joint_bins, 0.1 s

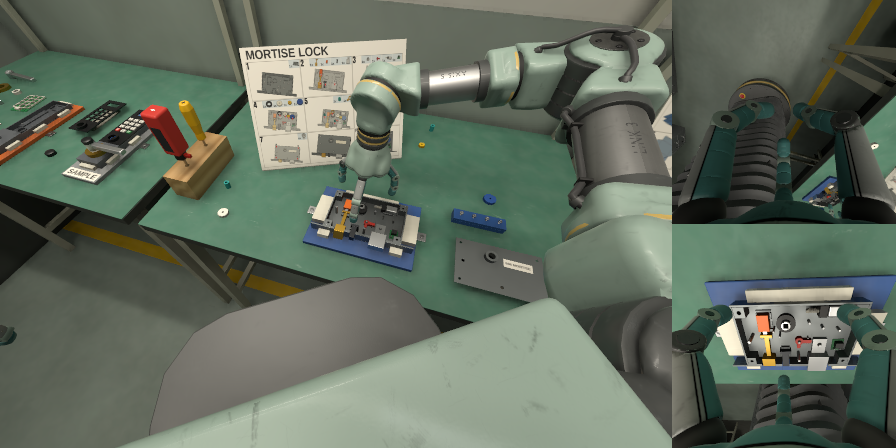R joints 98 43 -106 111 -114 91 16, 461 -199 78, 0 3 -100, -91 -41 -1, 127, tips 0 -70 147, 62 36 147, -62 36 147. L joints 110 89 -95 129 -125 126 16, 301 427 170, 0 0 -100, 94 33 0, 41, tips 0 21 147, 18 -11 147, -37 -22 146. Torso joints 315. Base. Camera 93 -20 539, 54 -17 -82, -29 -96 0

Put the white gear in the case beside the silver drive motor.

127 125 130 127 127 129 138 200 128 129 128 124 126 128 132 126 128 128 128 128 128 128 128 128 73 128 128 128 128 128 128 128 128 128 128 128 128 128
